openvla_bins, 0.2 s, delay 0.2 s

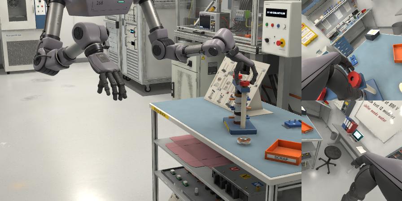R -135 -26 1476, 1 97 25, 71 17 -69, 96, tips 15 -12 123, 26 105 124, 5 106 125, -16 106 122, -40 102 103. L 421 -83 1954, 2 97 25, -98 7 -20, 53, tips 15 -12 124, 23 -80 125, 5 -80 126, -11 -40 65, -27 -38 59. Base. Camera 657, -1 -97 -25

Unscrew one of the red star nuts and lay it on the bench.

128 128 128 128 128 128 255 128 128 128 128 128 128 128 128 128 128 128 128 128 128 128 147 128 128 128 132 130 139 128 128 128 128 128 128 128 128 128 128 128 128 128 128 128 128 128 128
